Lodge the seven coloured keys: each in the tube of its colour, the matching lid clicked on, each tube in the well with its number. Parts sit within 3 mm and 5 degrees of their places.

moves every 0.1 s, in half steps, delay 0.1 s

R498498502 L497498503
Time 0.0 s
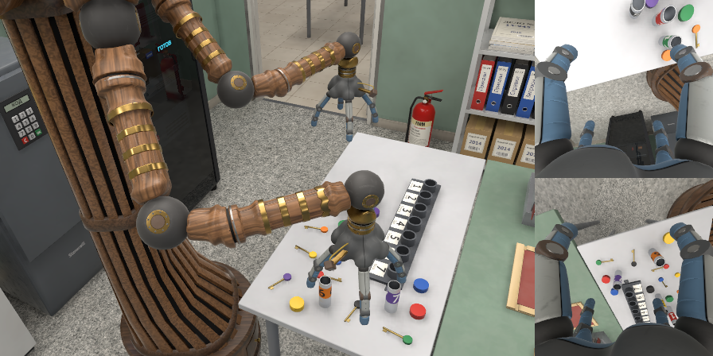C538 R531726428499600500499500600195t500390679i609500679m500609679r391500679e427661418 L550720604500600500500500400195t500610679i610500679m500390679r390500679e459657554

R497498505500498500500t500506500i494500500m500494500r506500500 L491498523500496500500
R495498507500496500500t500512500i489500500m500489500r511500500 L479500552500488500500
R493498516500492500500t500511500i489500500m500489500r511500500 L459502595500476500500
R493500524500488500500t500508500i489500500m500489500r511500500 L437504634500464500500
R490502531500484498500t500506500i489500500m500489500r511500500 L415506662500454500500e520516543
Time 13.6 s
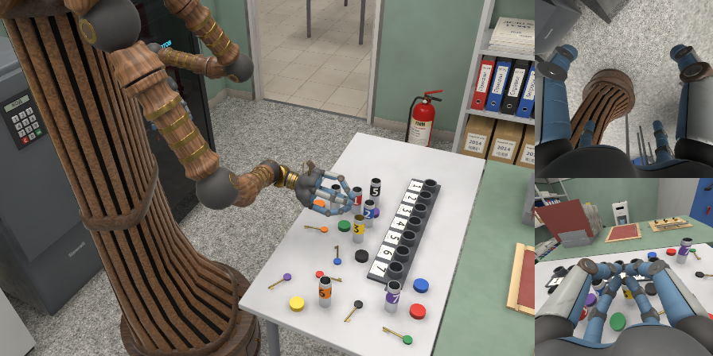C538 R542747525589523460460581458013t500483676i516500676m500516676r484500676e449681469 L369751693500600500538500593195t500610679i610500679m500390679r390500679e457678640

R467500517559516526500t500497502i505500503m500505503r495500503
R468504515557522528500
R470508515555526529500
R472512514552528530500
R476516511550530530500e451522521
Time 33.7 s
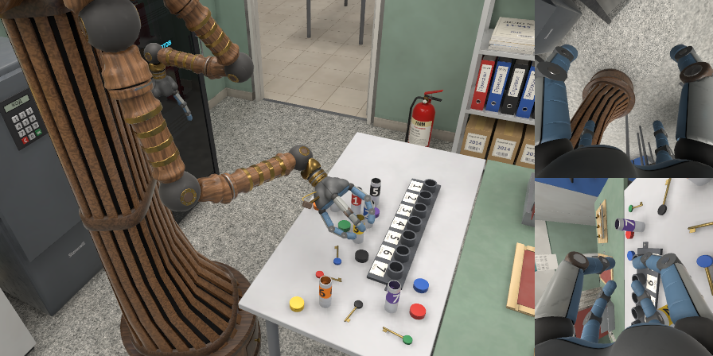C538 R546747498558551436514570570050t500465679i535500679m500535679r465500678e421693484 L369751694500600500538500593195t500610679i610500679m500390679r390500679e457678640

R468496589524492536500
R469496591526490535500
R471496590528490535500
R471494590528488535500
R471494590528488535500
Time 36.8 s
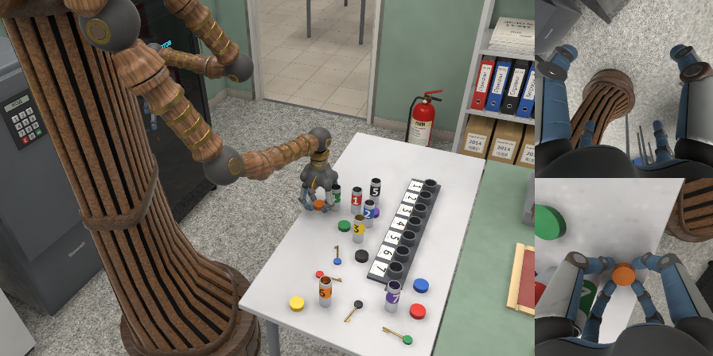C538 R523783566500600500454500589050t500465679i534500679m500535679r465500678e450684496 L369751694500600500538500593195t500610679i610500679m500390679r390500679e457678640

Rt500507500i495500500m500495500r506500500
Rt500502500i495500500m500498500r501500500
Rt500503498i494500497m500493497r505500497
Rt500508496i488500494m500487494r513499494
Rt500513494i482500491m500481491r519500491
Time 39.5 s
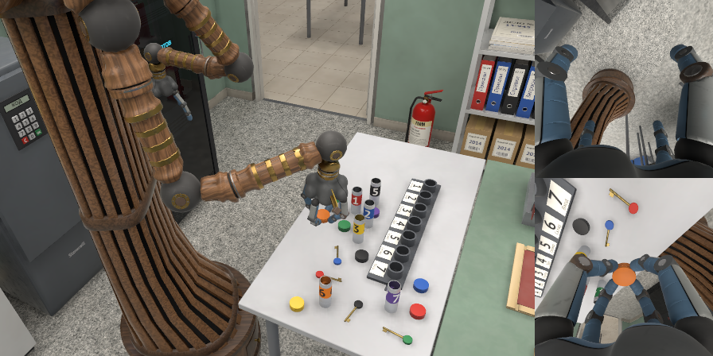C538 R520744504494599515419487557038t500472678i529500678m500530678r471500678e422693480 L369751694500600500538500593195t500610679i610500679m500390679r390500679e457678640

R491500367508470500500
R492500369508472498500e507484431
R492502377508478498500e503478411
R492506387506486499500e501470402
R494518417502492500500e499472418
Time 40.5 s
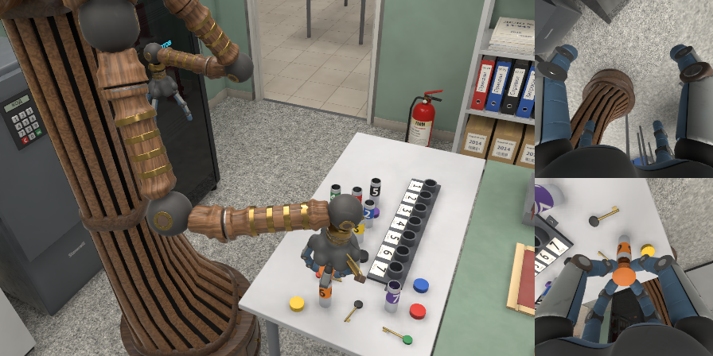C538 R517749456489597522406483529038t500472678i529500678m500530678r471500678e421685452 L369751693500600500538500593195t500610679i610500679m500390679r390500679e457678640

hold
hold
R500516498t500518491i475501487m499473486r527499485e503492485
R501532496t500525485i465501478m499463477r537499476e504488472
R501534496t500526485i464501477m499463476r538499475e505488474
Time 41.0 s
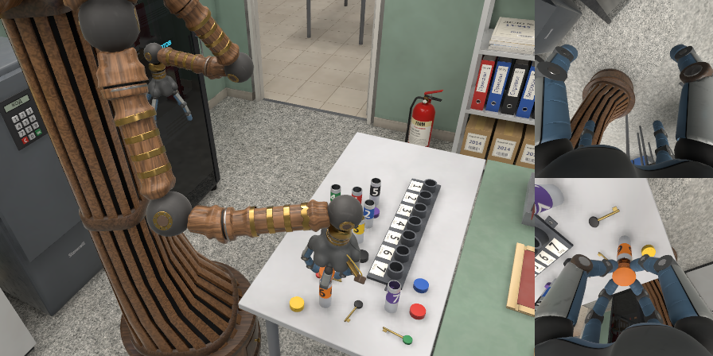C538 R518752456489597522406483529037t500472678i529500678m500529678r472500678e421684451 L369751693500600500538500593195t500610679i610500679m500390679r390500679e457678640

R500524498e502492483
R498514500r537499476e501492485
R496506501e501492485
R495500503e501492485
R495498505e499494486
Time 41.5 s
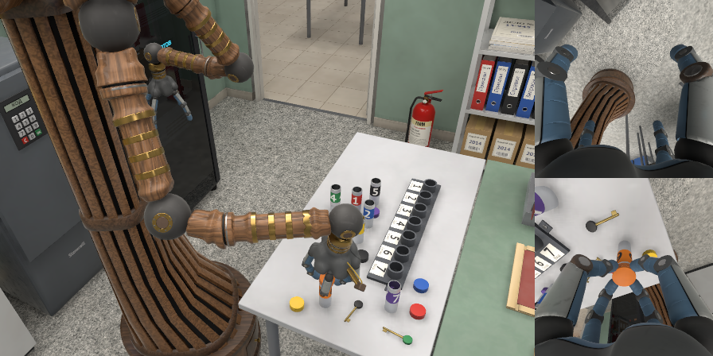C538 R518757456489597522406483529037t500473678i528500678m500529678r472500678e421682445 L369751693500600500538500593195t500610679i610500679m500390679r390500679e457678640

R495500507495500497500e495496489
R495500507489500494500e490498490
R495500507482500492500e483496487
R495500507477500489500e480494484
R495502505477500489500
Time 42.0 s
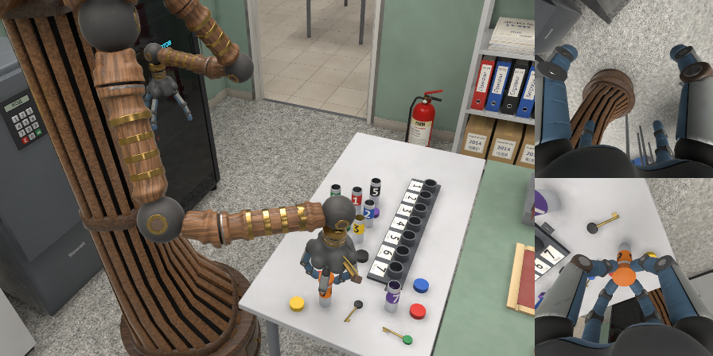C538 R517757457494599511405491530037t500473678i528500678m500529678r472500678e418681442 L369751693500600500538500593195t500610679i610500679m500390679r390500679e457678640

R495506503481500490500
R497512503490500494500
R498522500
R500536498m499465479
R500546498t500527484i463501477m500465480r536501478
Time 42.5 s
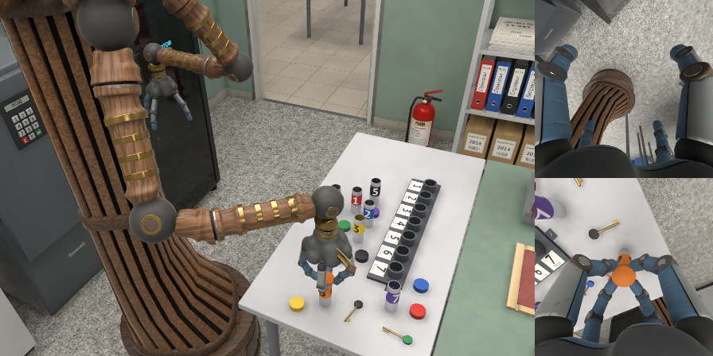C538 R517759458500600501405500531036t500471679i528499678m500527676r472499677e414681442 L368751694500600500538500593195t500610679i610500679m500390679r390500679e457678640

R500530498
R498530498
hold
hold
R498514498
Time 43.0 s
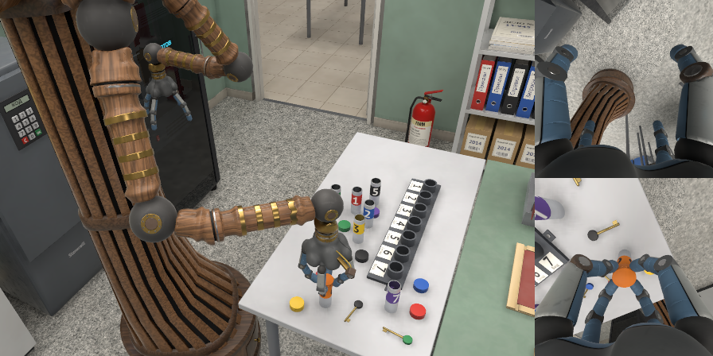C538 R517761458501600500405501531036t500473677i528500677m500529677r472500677e414681443 L368751694500600500538500593195t500610679i610500679m500390679r390500679e457678639

R498498498
R500482498
R504460501m500463477
R517434513
R534424525
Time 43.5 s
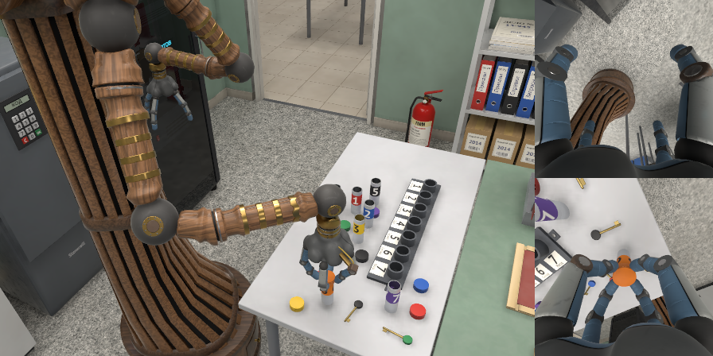C538 R518755458500600500405500531036t500473677i528500678m501529678r472501677e415681441 L369751693500600500538500593195t500610679i610500679m500390679r390500679e457678640

R557436537e575472479
R573454545e598456468
R585468551e612442467
R590476554e619430474
R594482557e620436498
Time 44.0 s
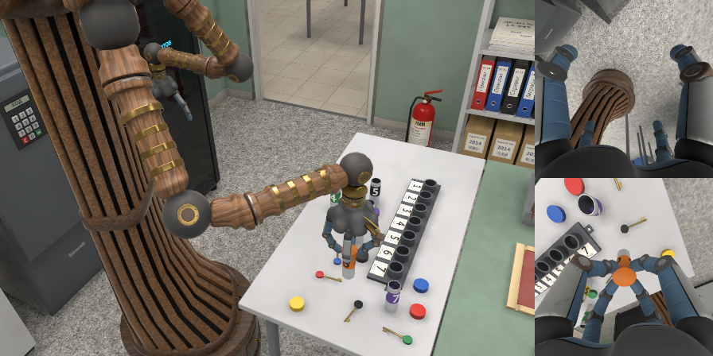C538 R537742469499600500405499531036t500473677i528500678m501529678r472501677e436671435 L369751693500600500538500593195t500610679i610500679m500390679r390500679e457678640

R597488559e615452528
R598492563
R600496562
R599500560
R594504557
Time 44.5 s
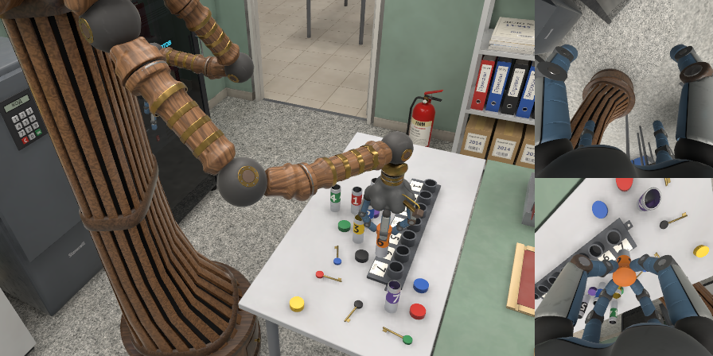C538 R565740486499600500405499531036t500473677i528500678m501529678r472501677e467657443 L369751693500600500538500593195t500610679i610500679m500390679r390500679e457678640

R584510549i463501476m498462476
R558520532
R532526517
R511518504
hold
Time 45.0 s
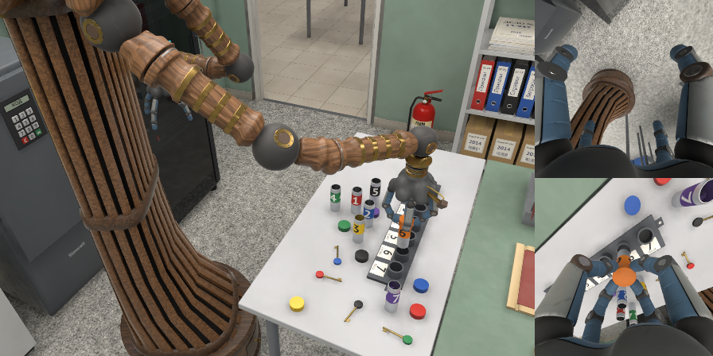C538 R582744497499600500405499531036t500473677i528500678m500529678r472501677e486648462 L369751694500600500538500593195t500610679i610500679m500390679r390500679e456678640

R497500495500500498500
hold
hold
hold
hold
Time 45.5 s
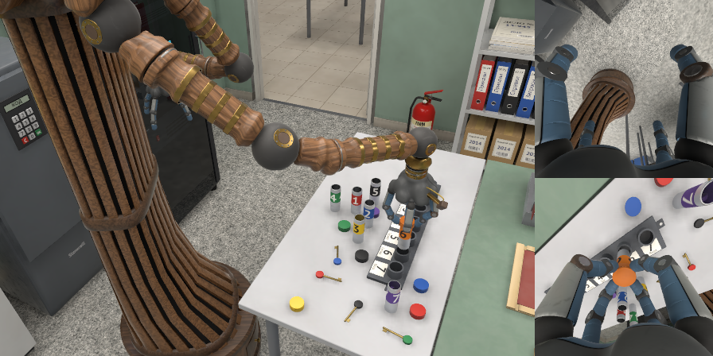C538 R582745496500600500405500531036t500473677i528500678m500529678r472501677e486649463 L369751693500600500538500593195t500610679i610500679m500390679r390500679e456678640

hold
hold
hold
hold
R497506497498500500500
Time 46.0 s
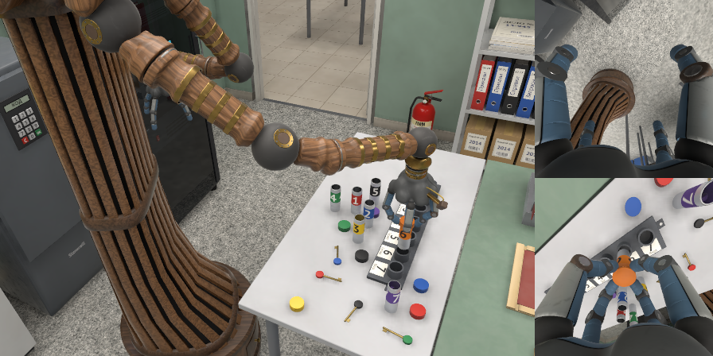C538 R582745496500600500405500531036t500473677i528500678m500529678r472501677e486649463 L369751693500600500538500593195t500610679i610500679m500390679r390500679e456678640

R497516497
R498518498
R498518498
R498518498500500500500
R496522499
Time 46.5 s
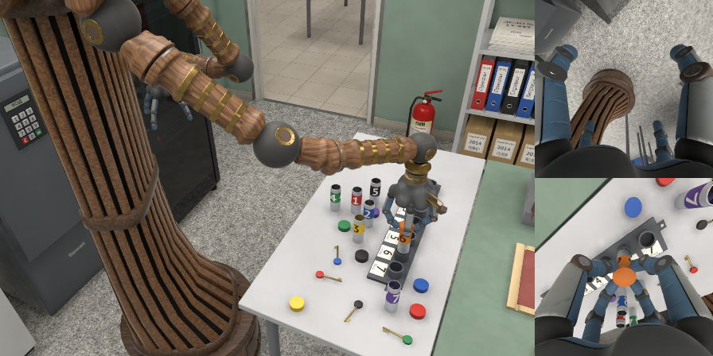C538 R582750496500600499405500531036t500473677i528500678m500529678r472501677e487649465 L369751693500600500538500593195t500610679i610500679m500390679r390500679e456678640

R496526499
R498528498
R498522498t500524486i463501476m499462475r536498477
R496516499
R496508499
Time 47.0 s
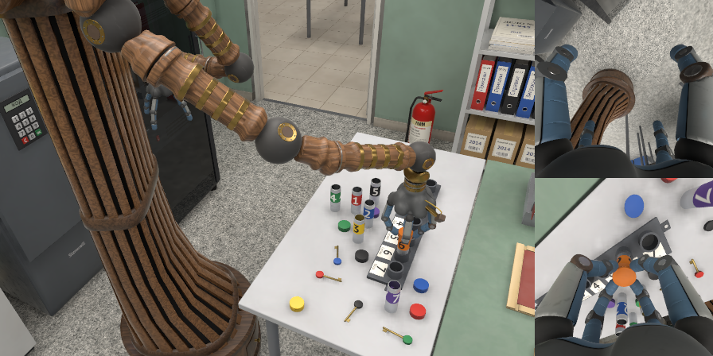C538 R583757496499600499405500531036t500473677i528500678m500529678r472500677e488650470 L369751693500600500538500593195t500610679i610500679m500390679r390500679e456678640

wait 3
Rt500513494i480501490m500480490r520499490
Rt500499500i499500500m500499500r501500500
Ri501500500m500501500r499500500
Rt500499500i501500500m500501500r499500500
Rt500499499i501500499m500501499r499500499
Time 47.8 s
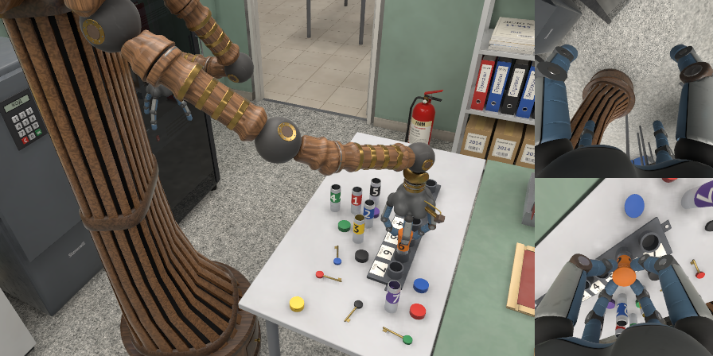C538 R582757496500600499405500531041t500471678i530500678m500531678r470501678e488650471 L369751694500600500538500593195t500610679i610500679m500390679r390500679e456678640

Rt500498500i502500500m500502500r498500500
Rt500497500i503500500m500503500r497500500
hold
Rt500498500m500501500
Rt500498500i502500500m500501500r498500500
Rt500498501r498499501
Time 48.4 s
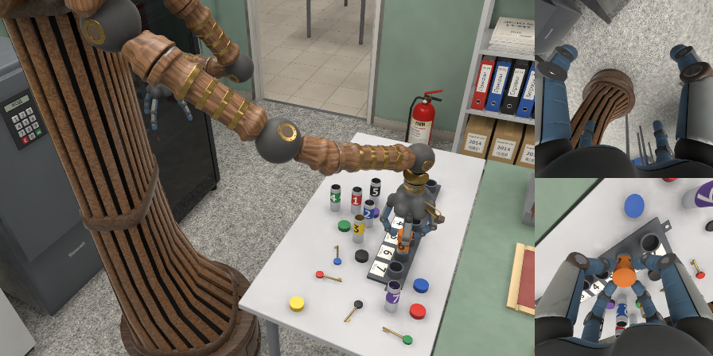C538 R582758496499600499405500531048t500467678i534500678m500534678r466501678e488650471 L369751693500600500538500593195t500610679i610500679m500390679r390500679e456678640

Rt500498501i502500501m500501501
hold
Rt500499500r499500500
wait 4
Rm500501500
hold
hold
R496468499t500501500i497500499m500496499r502500499
R496436499t500505498i492500497m500492497r507500497
R497408497t500501500i498500499m500497499r502500500e500480455
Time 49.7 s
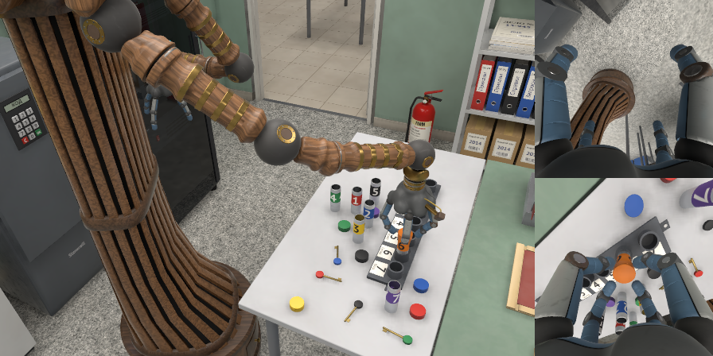C538 R582753496500600499405500531050t500465679i535500679m500534679r465500678e487650469 L369751694500600500538500593195t500610679i610500679m500390679r390500679e456678640

R498390498i502500501m500502501r499500501e504470454
R500374498e507466456
R498370498e510464463
R498370498e512460469
R498370498502500502500e517456474
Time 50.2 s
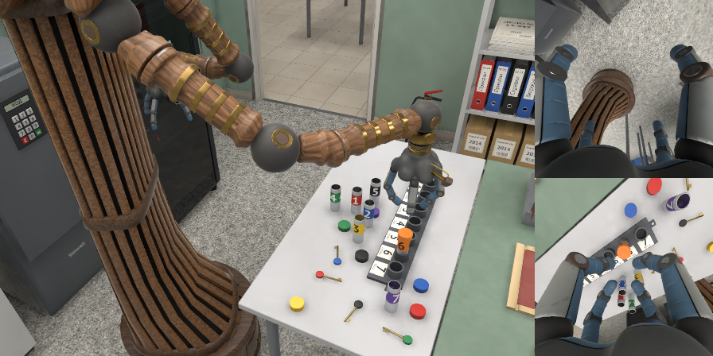C538 R582722496501600499405501531049t500466679i535500679m500534679r466500678e486644455 L369751693500600500538500593195t500610679i610500679m500390679r390500679e456678640

R500376498
R498388498
R498410498
R498436498
R498466500
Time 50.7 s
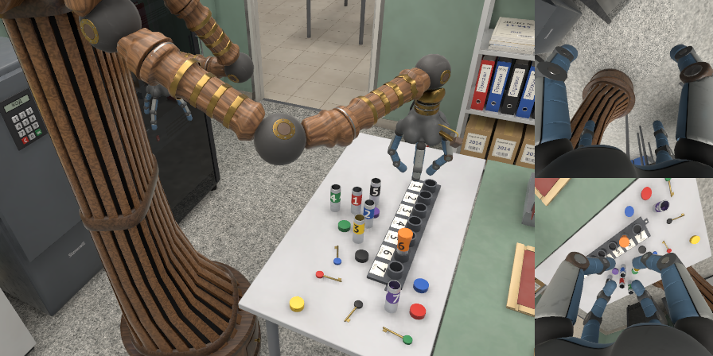C538 R582693496501600500405501531049t500466679i535500679m500534679r466500679e489634448 L369751693500600500538500593195t500610679i610500679m500390679r390500679e456678640

hold
hold
R498498498
hold
B503505495
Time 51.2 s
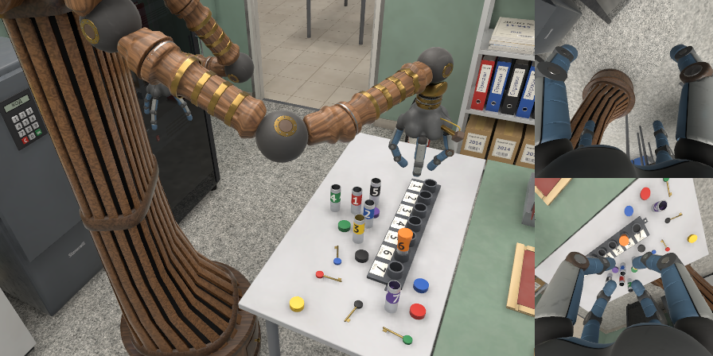C538 R582691496500600500405500531049t500466679i535500679m500534679r466500679e490633448 L369751693500600500538500593195t500610679i610500679m500390679r390500679e456678640

B509513485
B516523474
B523532465
B528539457
B533544450
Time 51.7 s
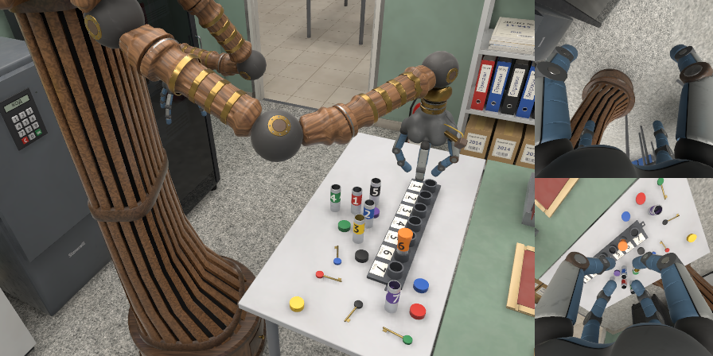C538 R584691489500600500408500539049t500466679i535500679m500534679r466500679e488632450 L389751705500600500546499589195t500610679i610500679m500390679r390500679e469678643

B536548444
B539551441
B539552440
B539551440
B537549442
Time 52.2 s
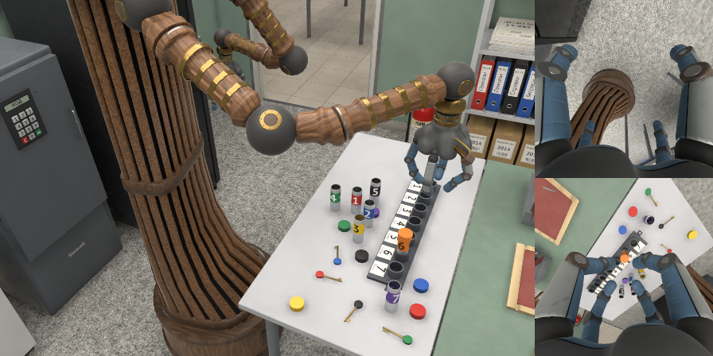C538 R587691473500600500419500558049t500466679i535500679m500534679r466500679e485632455 L443751726500600500564500577195t500610679i610500679m500390679r390500679e507678648

B534545447
B529540454
B524533462
B518526471
B512517480
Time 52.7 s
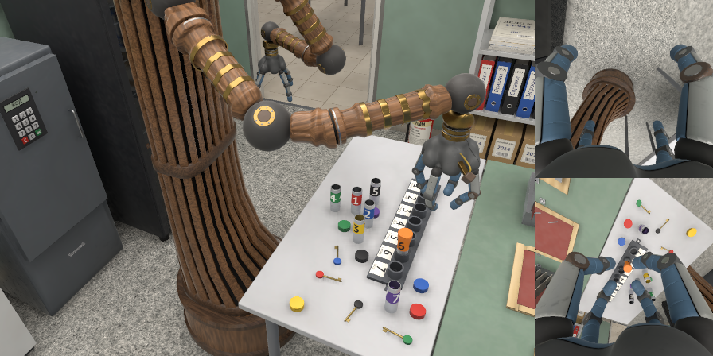C538 R587691459500600500430500572049t500466679i535500679m500534679r466500679e482633459 L490751734499600500577500564195t500610679i610500679m500390679r390500679e540678645

B505508491
hold
hold
hold
hold
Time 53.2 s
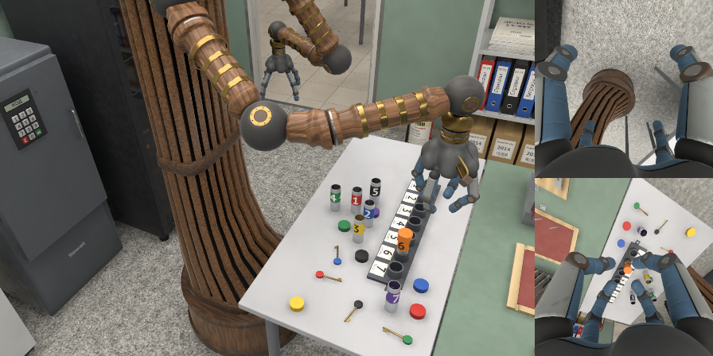C538 R585691457500600500432500573049t500466679i535500679m500534679r466500679e481633460 L495751734500600500578500562195t500610679i610500679m500390679r390500679e546678644

hold
R500500502 L500502502
R496506501e504506501 L496508501e502506498
R494516501e504518501 L494518501e503518497
R496528501e505530503 L496528501e503530495
